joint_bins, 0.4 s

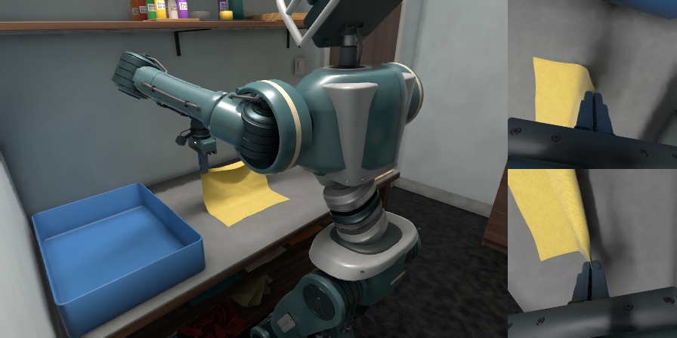R joints 82 31 -86 95 80 -89 -26, 487 -113 156, 6 -1 -100, 100 0 6, 2. L joints 112 28 -128 98 -77 60 152, 482 137 156, 7 0 -100, 100 0 7, 2. Torso joints 410. Base. Camera -396 584 570, 73 -55 -40, -61 -79 -4

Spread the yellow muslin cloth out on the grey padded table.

123 121 126 108 124 135 116 0 116 122 128 109 128 126 117 0 128 128 128 128
